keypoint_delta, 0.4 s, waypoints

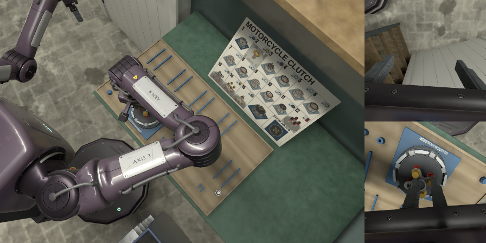R -144 930 303, 0 100 0, -97 0 26, 19. L -428 930 731, 0 100 0, -39 0 92, 110. Base. Camera 1056, 1 97 26, 100 -1 0

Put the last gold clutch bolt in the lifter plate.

R559505431501501530500501470 L501499499499499500499500500 B500500500
